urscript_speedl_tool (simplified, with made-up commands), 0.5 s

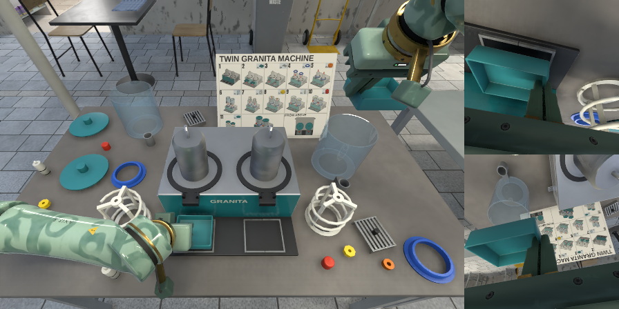R 224 221 353, 0 88 48, -100 0 -1, 1. L -136 515 209, 0 88 48, -100 0 1, 1. Base. Head 0 49. Camera 564, 0 75 66, 100 0 0

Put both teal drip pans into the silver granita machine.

right: speedl(in_tool([0.000, 0.000, 0.000, 0.00, 0.00, 0.00]), a=5)
right: rq_move(255)
left: speedl(in_tool([0.003, 0.000, 0.012, 0.00, -0.01, -0.01]), a=5)
left: rq_move(255)
set_base([0.000, 0.000, 0.000])
set_head([0.00, 0.00])
